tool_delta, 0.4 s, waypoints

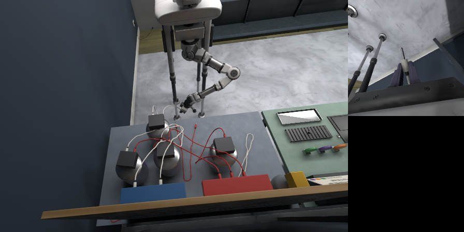R -43 1239 843, -41 90 15, -36 -1 -93, 15. Base. Camera 1910, -8 84 54, 100 9 0

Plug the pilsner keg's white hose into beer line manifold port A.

R480525382512535538486 B500500500
